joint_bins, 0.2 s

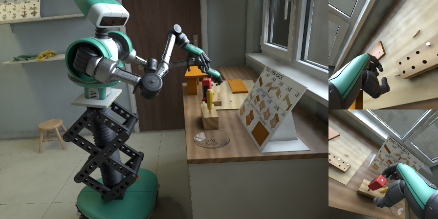R joints 68 2 -46 100 17 -113 54, 526 38 1020, 2 2 -100, 100 -6 2, 73, tips 15 3 124, 21 91 125, 4 91 125, -12 91 122, -27 93 108. L joints 46 41 -29 78 26 -67 16, 639 399 814, -2 25 -97, -100 -9 0, 9, tips 18 -30 106, 18 -64 107, 6 -44 74, -10 -40 66, -21 -40 59. Torso joints 224. Base. Camera 511 -1233 1291, -13 92 -36, 99 11 -9

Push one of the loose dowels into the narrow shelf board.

128 128 128 128 128 128 128 193 128 128 128 128 128 128 128 128 128 128 128 128 128 128 128 125 124 126 118 127 141 124 23 128 130 129 127 127 129 128 128 129 128 129 129 128 129 129 128 128 128 128
